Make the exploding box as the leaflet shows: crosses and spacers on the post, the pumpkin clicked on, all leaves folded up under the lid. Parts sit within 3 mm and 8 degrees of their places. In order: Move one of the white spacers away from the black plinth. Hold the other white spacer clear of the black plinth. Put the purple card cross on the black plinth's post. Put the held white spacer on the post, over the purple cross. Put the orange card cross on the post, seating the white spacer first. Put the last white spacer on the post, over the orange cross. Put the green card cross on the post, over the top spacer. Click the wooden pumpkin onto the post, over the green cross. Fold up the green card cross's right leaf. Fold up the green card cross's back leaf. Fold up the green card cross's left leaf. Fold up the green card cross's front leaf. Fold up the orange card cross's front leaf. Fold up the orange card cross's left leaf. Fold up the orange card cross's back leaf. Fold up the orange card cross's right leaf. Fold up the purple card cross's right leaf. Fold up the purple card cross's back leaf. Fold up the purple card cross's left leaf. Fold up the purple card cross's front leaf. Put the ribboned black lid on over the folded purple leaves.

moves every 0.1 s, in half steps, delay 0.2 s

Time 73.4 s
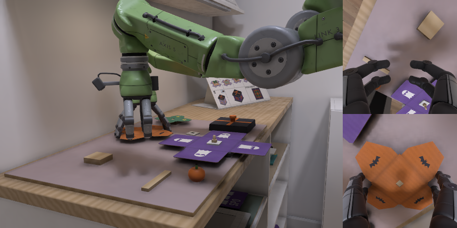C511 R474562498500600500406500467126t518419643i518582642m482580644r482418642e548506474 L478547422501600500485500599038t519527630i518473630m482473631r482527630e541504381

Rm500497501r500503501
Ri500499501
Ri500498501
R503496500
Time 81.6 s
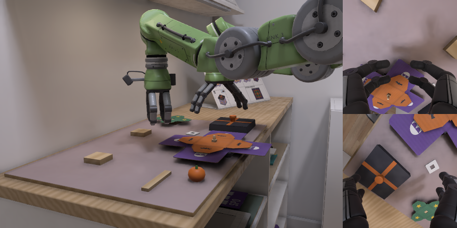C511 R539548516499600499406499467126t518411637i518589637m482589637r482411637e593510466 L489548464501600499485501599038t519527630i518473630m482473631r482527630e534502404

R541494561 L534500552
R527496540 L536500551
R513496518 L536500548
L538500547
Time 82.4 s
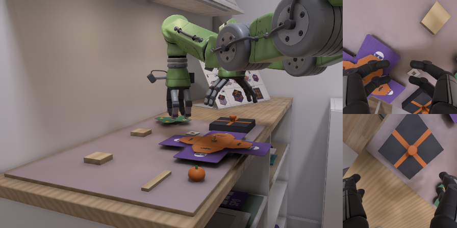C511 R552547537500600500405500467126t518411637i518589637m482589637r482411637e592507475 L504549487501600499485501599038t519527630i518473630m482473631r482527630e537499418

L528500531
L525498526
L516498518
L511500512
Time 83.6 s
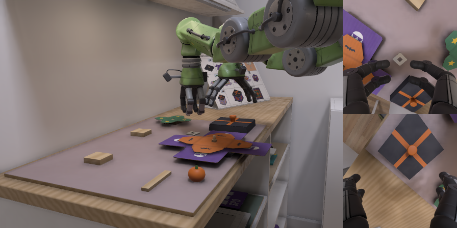C511 R552547537500600500405500467126t518411637i518589637m482589637r482411637e592507475 L514550500500600500485500599038t519527630i518473630m482473631r482527630e540495428

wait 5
R499498496 L501498494
hold
hold
hold
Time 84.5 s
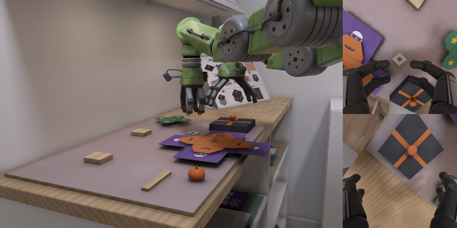C511 R552547537500600500405500467126t518411637i518589637m482589637r482411637e592507475 L514549500501600500485500599038t519527630i518473630m482473631r482527630e540495428

Rt500503502i500497502m500498502r500502502 L500510497
Rt500508506i500491506m500492506r500508506 L502524496
Rt500512508i500488508m500488508r500512508 L502542496501500502500
Rt500511507i500488507m500487508r500513508 L502552496
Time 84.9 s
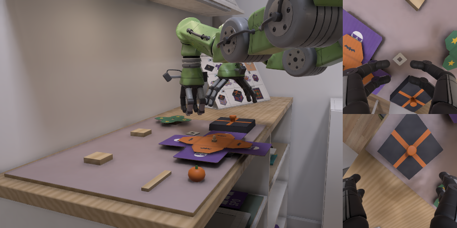C511 R552547537500600500405500467126t518412637i518588638m482589637r482411637e592507475 L514550500500600500485500599038t519527630i518473630m482473631r482527630e540495428

Rt500510504i500488504m500487505r500513505 L504554495
Rt500508502i500495502m500494502r500506502 L503544498
Rt500506501i500496501m500496501r500504501 L503534498
Rt500496498i500496501m500497501r500503501 L502524496
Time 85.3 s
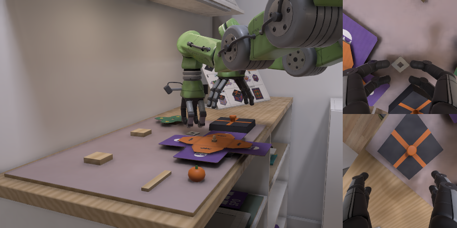C511 R552547537500600500405500467126t518425646i518575646m482575646r482425646e592507475 L514561500500600500485500599038t519527630i518473630m482473631r482527630e540500427

Rt500493498i500494501m500496501r500504501 L500512497
Rt500499500i500498500m500498500r500502500
Rt500504502i500499500m500499500r500501500
Rt500506502i500499500m500499500r500501500
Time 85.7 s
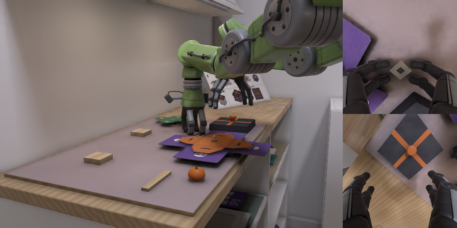C511 R552547537500600500405500467126t518426645i518569647m482570647r482430647e592507475 L514566500500600500485500599038t519527630i518473630m482473630r482527630e541501427

Rt500502501i500499500r500501500 Lt500498500i500502500m500503500r500497500
Rt500502500i500498500m500498500r500502500 Lt500495500i500505500m500505500r500495500
Ri500502499m500501499r500499499
Li500504500m500505500r500495500
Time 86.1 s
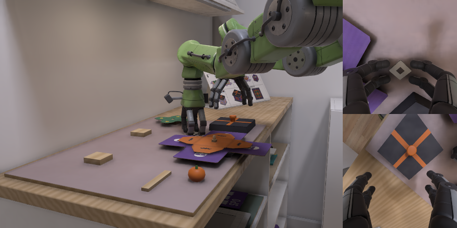C511 R552547537500600500405500467121t518430647i518567647m482568647r482432647e592507475 L514566500500600500485500599037t519526630i518473630m482473630r482526630e541501427

Ri500503500 Lt500498500i500504500m500505500r500495500
Rm500501500r500499500 Li500504500m500505500r500495500
Lt500498500i500504500m500505500r500495500
Lt500497500i500504500m500505500r500495500
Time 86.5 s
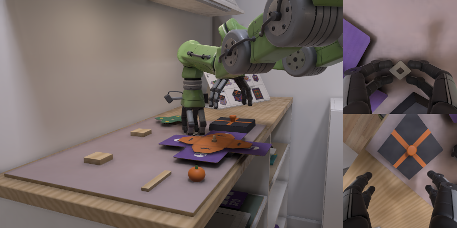C511 R552547537500600500405500467121t518431647i518569646m482569646r482431646e592507475 L514566500500600500485500599027t519522630i518478630m482480630r482520630e541501427

Lt500496500i500504500m500505500r500495500
Lt500496500i500504500m500505500r500495500
Lt500496500i500504500m500505500r500495500
Lt500499500i500499500m500499500r500500499
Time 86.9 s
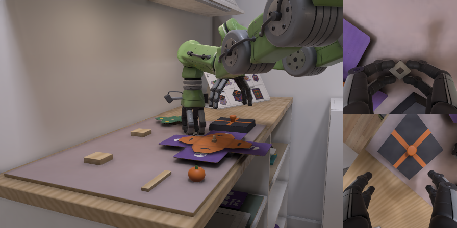C511 R552547537500600500405500467122t518431647i518570647m482569647r482431647e592507475 L514566500500600500485500599019t519518630i518483630m482486630r482515630e541502427

Lt500499499i500503498m500504498r500496498
Lt500498498i500506497m500506496r500494496
hold
L502492496
L502482496r500494497
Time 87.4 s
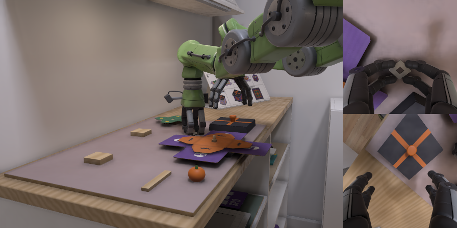C511 R552547537500600500405500467122t518431647i518570647m482569647r482431647e592507475 L514566500500600500485500599017t519517630i518484630m482486631r482514631e541501427

L500468497
R502498496 L500456497
L500444497
L500438497
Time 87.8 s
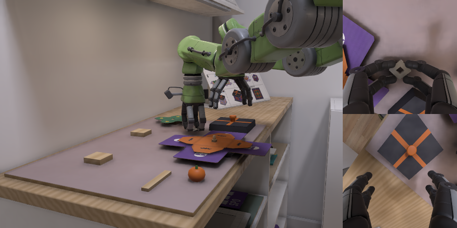C511 R552547537500600500405500467122t518431647i518570647m482569647r482431647e592507475 L514562500500600500485500599017t519517630i518484630m482486631r482514631e541501426

L500448497
L500464497
L500482497
hold
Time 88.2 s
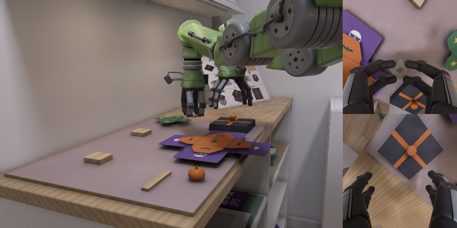C511 R552547537500600500405500467122t518431647i518570647m482569647r482431647e592507475 L514551500500600501485499599017t519517630i518484630m482486631r482514631e541497427

hold
hold
L506500481500498500500
L511502462500494500500
L518506434500490500500
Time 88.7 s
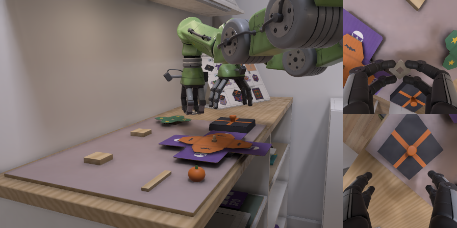C511 R552547537500600500405500467122t518431647i518570647m482569647r482431647e592507475 L514549500500600500485500599017t519517630i518484630m482486631r482514631e540496427

L524508412500488500500
L530512387500486500500
L532512376500484500500
L531512382497482500500
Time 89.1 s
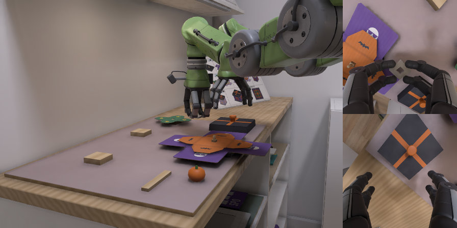C511 R552547537500600500405500467122t518431647i518570647m482569647r482431647e592507475 L518551488500600501479499598017t519517630i518484630m482486631r482514631e544504416

L528512398497484500500
L522510426497490500500
L513508450497494500500
L506508475
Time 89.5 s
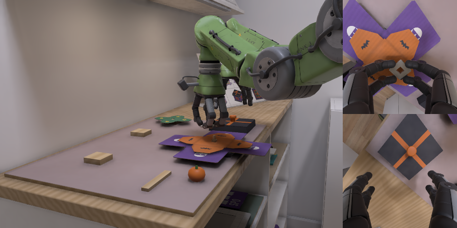C511 R552547536500600500405500467122t518431647i518570647m482569647r482431647e592507475 L524553464499600502468498595017t519517630i518484630m482486631r482514631e551512394

L503512490497498500500
L502510496
L500506497
L500504497
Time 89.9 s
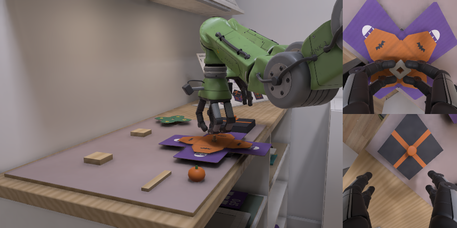C511 R552547537500600500405500467122t518431647i518570647m482569647r482431647e592507475 L526555458499600501465498594017t519517630i518484630m482486631r482514631e553514388

hold
hold
hold
hold
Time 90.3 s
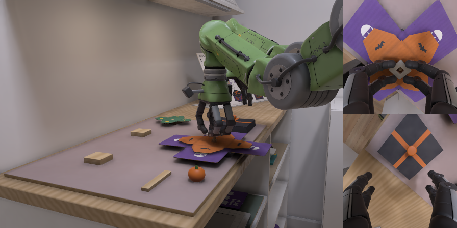C511 R552547537500600500405500467122t518431647i518570647m482569647r482431647e592507475 L525556457499600501465499594017t519517630i518484630m482486631r482514631e553514388

L502502499502500499500
L503504498502500496500
L503506498502500493500
L500508497504500492500
L499510498504500492500
L500508497502500493500
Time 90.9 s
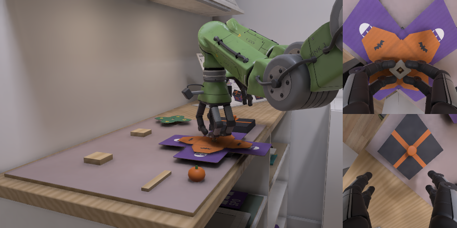C511 R552547537500600500405500467122t518431647i518570647m482569647r482431647e592507475 L526557458502600501465499594017t519517630i518484630m482486631r482514631e553515388

L500508497502500496500
L500506497
L503504498
hold
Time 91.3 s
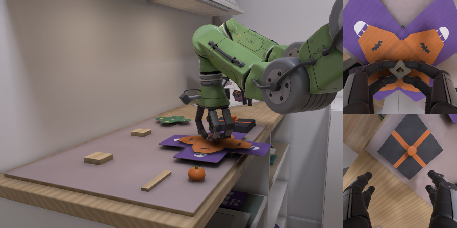C511 R552547537500600500405500467122t518431647i518570647m482569647r482431647e592507475 L526559458506600503465499594017t519517630i518484630m482486631r482514631e553516387

L506502498
L507502500
L506502498498500501500
L503500498498500507500
